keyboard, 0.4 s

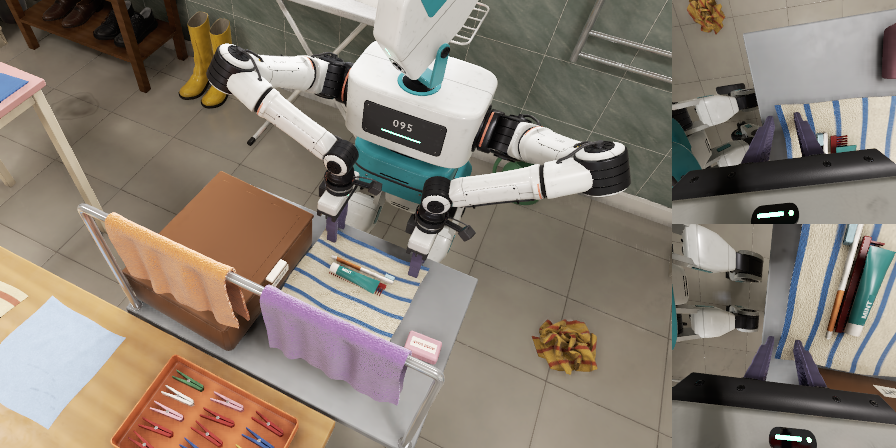R 40 1051 783, 0 100 -1, -44 -1 -90, 37. L 237 1050 683, 0 100 -1, -44 -1 -90, 37. Base. Camera 1066, 3 79 61, 100 -4 0

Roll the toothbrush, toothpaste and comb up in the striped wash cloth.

R> a1 f2 s2 k3 j2 x8 L> a1 f1 s2 k4 j2 x10
